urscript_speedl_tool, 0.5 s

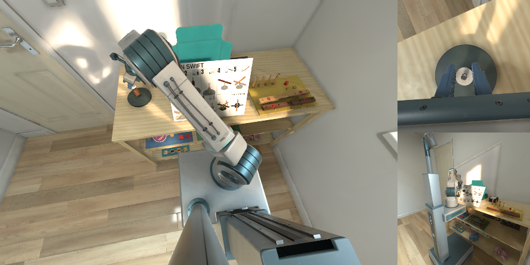R -387 574 565, -49 87 9, 18 0 98, 25. Base. Head -7 65. Camera 687, 0 91 42, 100 0 0

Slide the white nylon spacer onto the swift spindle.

speedl(in_tool([-0.008, 0.000, 0.014, 0.00, 0.00, 0.00]), a=5)
rq_move(167)
set_base([0.000, 0.000, 0.000])
set_head([0.00, 0.00])
